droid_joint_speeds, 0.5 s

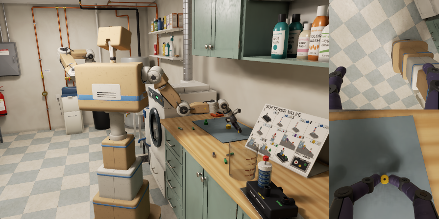R joints 14 29 72 67 0 -66 81, 212 -825 37, 22 -50 -84, -92 -39 0, 11, tips 0 -13 146, 0 14 146. L joints 132 48 -122 106 -84 26 -128, 365 367 276, 0 0 -100, 0 -100 0, 126, tips 0 75 146, 0 -74 147. Torso joints 618. Base. Camera -1503 -700 642, 94 22 -26, 23 -97 -2

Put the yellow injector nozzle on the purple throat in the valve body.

[-0.02, -0.10, -0.01, 0.54, 0.06, -0.34, -0.01, 1.00, 0.000, 0.000, 0.000, 0.000, 0.000, 0.000, 0.00, 0.00, 0.00, 0.00, 0.00, 0.00, 0.00, 0.00, 0.000, 0.000, 0.000, 0.000, 0.000, 0.000, 0.000, 0.000, 0.000, 0.000]
